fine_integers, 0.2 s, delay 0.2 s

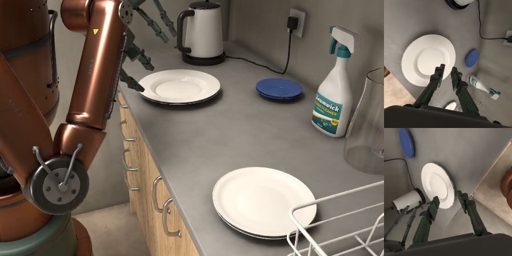R 404 -35 129, 51 42 -75, -57 -48 -66, 55. L 535 148 185, 51 -29 -81, 70 -40 59, 22. Camera 209 -935 495, 31 81 -50, 94 -35 0
40367,-3486,12942,-22245,10389,-4005,5526,53505,14827,18536,22188,12878,4176,2201

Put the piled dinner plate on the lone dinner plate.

39781,-3926,15312,-22301,10388,-3934,5526,53470,14867,18523,22196,12879,4172,2200
